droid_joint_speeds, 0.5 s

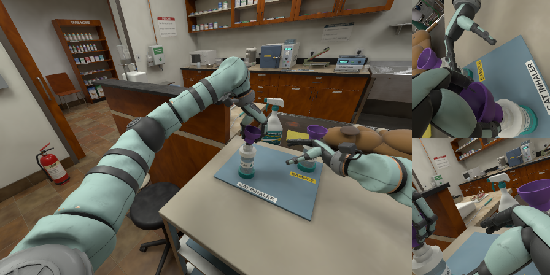R joints 84 36 -69 77 -86 17 -126, 607 100 139, -16 91 -38, 98 20 7, 81, tips 13 -9 103, 18 87 105, 3 87 105. L joints 88 54 -49 67 134 -112 3, 587 219 165, -8 21 -97, -38 90 23, 26, tips 13 -20 103, 19 -59 104, 4 -58 105. Torso joints 245. Base. Camera 137 54 449, 69 52 -51, 57 -82 -7

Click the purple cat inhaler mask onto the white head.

[0.00, 0.00, 0.00, 0.00, 0.00, 0.00, 0.01, 0.00, 0.000, 0.000, 0.000, 0.000, 0.000, 0.000, 0.000, 0.000, 0.000, -0.07, 0.03, 0.02, 0.09, -0.06, 0.07, -0.03, 0.87, 0.000, 0.000, 0.000, 0.000, 0.000, 0.000, 0.000, 0.000, 0.000, 0.000, 0.000, 0.000, 0.000]
